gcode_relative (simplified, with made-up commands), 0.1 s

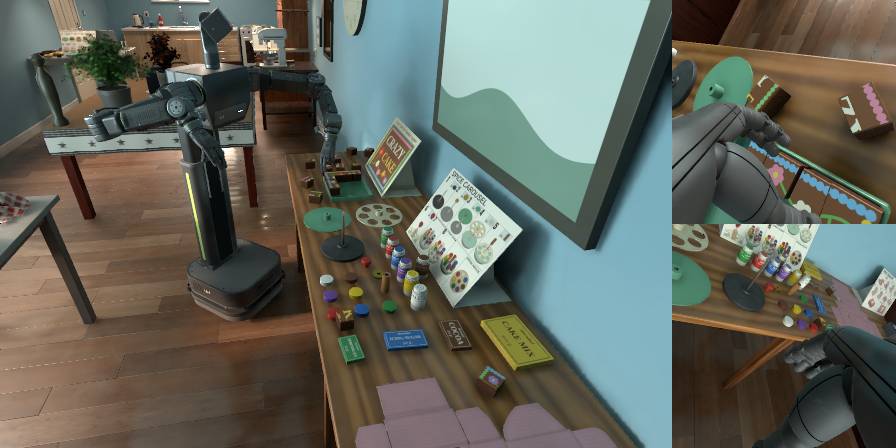R 392 -379 288, 0 0 -100, 100 0 0, 81, tips 13 -10 103, 18 89 104, 3 90 105, -11 90 102, -24 88 86. L 514 173 108, -4 24 -97, -21 95 24, 61, tips 13 -3 104, 20 -76 105, 5 -76 105, -9 -34 52, -19 -34 47. Base. Camera 1364 -1234 806, -42 74 -53, 87 50 2

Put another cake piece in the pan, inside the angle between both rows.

T2 G91 G1 X-21.6 Y16.0 Z-0.1 A-0.2 B-0.2 C-7.3 S60.9
T2 M100 (ring) 0.0 -0.1 1.5
